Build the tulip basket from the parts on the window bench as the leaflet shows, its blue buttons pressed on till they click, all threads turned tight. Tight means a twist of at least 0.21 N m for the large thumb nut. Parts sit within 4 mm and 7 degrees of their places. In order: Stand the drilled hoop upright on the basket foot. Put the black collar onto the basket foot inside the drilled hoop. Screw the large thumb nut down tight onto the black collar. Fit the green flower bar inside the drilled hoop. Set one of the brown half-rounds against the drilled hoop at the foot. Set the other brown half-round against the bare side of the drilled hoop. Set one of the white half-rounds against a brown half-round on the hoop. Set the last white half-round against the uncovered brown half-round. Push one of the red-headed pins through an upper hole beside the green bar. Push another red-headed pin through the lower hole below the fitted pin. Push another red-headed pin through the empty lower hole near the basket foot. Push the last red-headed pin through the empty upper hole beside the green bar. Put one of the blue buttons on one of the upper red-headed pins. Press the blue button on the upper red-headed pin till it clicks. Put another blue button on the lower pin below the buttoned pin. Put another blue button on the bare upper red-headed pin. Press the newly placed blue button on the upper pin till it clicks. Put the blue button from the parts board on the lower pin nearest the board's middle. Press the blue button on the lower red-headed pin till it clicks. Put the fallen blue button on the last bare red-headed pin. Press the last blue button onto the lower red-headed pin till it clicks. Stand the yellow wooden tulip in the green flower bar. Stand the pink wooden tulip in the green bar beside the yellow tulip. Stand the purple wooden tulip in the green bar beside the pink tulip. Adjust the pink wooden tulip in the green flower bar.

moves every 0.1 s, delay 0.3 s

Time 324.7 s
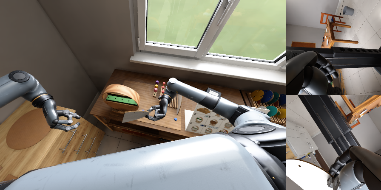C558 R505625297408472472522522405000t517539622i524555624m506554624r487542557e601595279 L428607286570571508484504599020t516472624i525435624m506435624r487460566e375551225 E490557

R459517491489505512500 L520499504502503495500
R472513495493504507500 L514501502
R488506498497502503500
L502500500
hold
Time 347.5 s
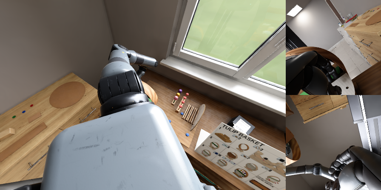C556 R546639259498448585400497497018t517530623i525564624m506564625r487540567e543612152 L486653384481594472552534578016t517470624i525436625m506437624r487459567e475566354 E571555

hold
L501498500
L501495500
hold
hold
L500500499499500500500
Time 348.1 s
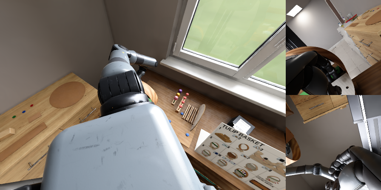C556 R546639259498448585400497497018t517530623i525564624m506564625r487540567e543612152 L487653384481594472552534578016t517470624i525437625m506437625r487459567e475565355 E571555

hold
L500500500
hold
hold
L504490507t500498500i500502500m500502500
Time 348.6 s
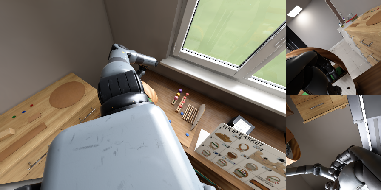C556 R546639259498448585400497497018t517530623i525564624m506564625r487540567e543612152 L487652384481594471552535578016t517470624i525437625m506437625r487459567e475565354 E571555

L510482514501499500500t500495498i500502499m500502499r500500499
L522484518502496500500t500498500i500501500m500502500r500501500e521499504
L534491514504491500500e530500505
L544497495507484500500e513491503
L549500474510479500500e492482503
L550501465511476500500r500499500
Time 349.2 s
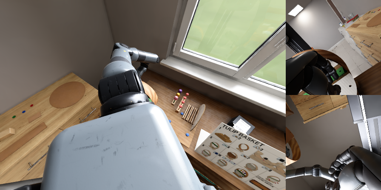C556 R546639259498448585400497497018t517530623i525564624m506564625r487540567e543611152 L494646390483594472549533581011t517467623i525439624m506439624r487460567e483564356 E571555

L551501464510475499500
L553502465509476499500
L554503467508477500500
L554504468506477499500
L554505468506478499500
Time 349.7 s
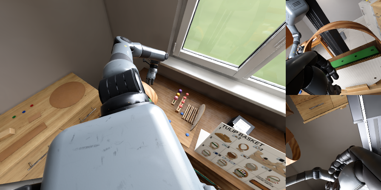C556 R546639259498448585400498497018t517530623i525564624m506564625r487540567e543612152 L521647377491598485512516598012t517467624i525438625m506439625r487460567e479556357 E571555

L554504469505479499500e507502501
L555504470504480498500
L556505472503481498500
L557505472502482499500
L557503473502483498500
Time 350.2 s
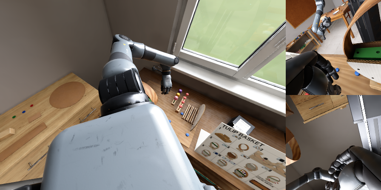C556 R546639259498448585400497497018t517530623i525564624m506564625r487540567e543612152 L550648360495600494472505596012t517467624i525438625m506439625r487459567e481557357 E571555

L557502474502484498500
L557501474501485498500
L558501474501486498500e531515495
L557500474501486498500e533512494
L557499473501486498500
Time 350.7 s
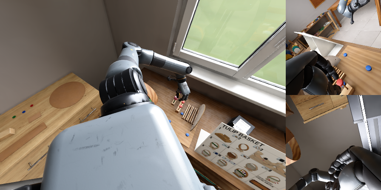C556 R546639259498448585400497497018t517530623i525564624m506564625r487540567e543612152 L581650346498600496443502582012t517467624i525438625m506439625r487459567e493567356 E571555

L554498472502487499500
L550499472502488499500
L540505477502490499500
L527510483502492499500
L513508491502496499500
